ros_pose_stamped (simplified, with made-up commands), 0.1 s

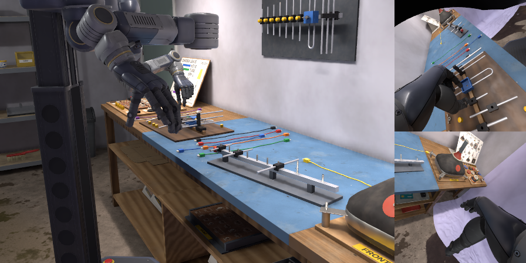R 291 -459 264, 0 0 -100, 94 -34 0, 96, tips 15 -12 123, 21 106 124, 4 106 125, -13 107 122, -28 104 102. L 221 564 126, 1 -7 -100, -56 83 -6, 16, tips 15 -25 124, 15 -68 126, 6 -44 74, -10 -40 66, -21 -39 60. Base. Camera 464 -1270 452, -9 97 -24, 100 9 -4
right_pose: {position: {x: 0.2911, y: -0.4588, z: 0.2642}, orientation: {x: -0.818, y: -0.575, z: 0.001, w: 0.002}}
right_gripper: {position: 0.0960}
right_thumb: {thumb_x: 0.0150, thumb_y: -0.0120, thumb_z: 0.1231}
right_index: {index_x: 0.0211, index_y: 0.1057, index_z: 0.1242}
right_middle: {middle_x: 0.0040, middle_y: 0.1063, middle_z: 0.1253}
right_ring: {ring_x: -0.0125, ring_y: 0.1067, ring_z: 0.1216}
right_little: {little_x: -0.0281, little_y: 0.1044, little_z: 0.1022}
left_pose: {position: {x: 0.2206, y: 0.5638, z: 0.1257}, orientation: {x: 0.293, y: -0.955, z: 0.033, w: 0.005}}
left_gripper: {position: 0.0158}
left_thumb: {thumb_x: 0.0154, thumb_y: -0.0252, thumb_z: 0.1241}
left_index: {index_x: 0.0154, index_y: -0.0684, index_z: 0.1259}
left_middle: {middle_x: 0.0064, middle_y: -0.0436, middle_z: 0.0743}
left_ring: {ring_x: -0.0097, ring_y: -0.0403, ring_z: 0.0659}
left_little: {little_x: -0.0215, little_y: -0.0387, little_z: 0.0599}
base: {forward: 0.0000, left: 0.0000, turn_left: 0.000}

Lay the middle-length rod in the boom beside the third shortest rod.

right_pose: {position: {x: 0.2913, y: -0.4587, z: 0.2643}, orientation: {x: -0.818, y: -0.575, z: 0.000, w: 0.002}}
left_pose: {position: {x: 0.2034, y: 0.6087, z: 0.1138}, orientation: {x: 0.288, y: -0.957, z: 0.022, w: -0.002}}
left_gripper: {position: 0.0156}
left_thumb: {thumb_x: 0.0153, thumb_y: -0.0253, thumb_z: 0.1240}
left_index: {index_x: 0.0152, index_y: -0.0675, index_z: 0.1259}
left_middle: {middle_x: 0.0064, middle_y: -0.0437, middle_z: 0.0745}
left_ring: {ring_x: -0.0097, ring_y: -0.0403, ring_z: 0.0657}
left_little: {little_x: -0.0213, little_y: -0.0387, little_z: 0.0599}
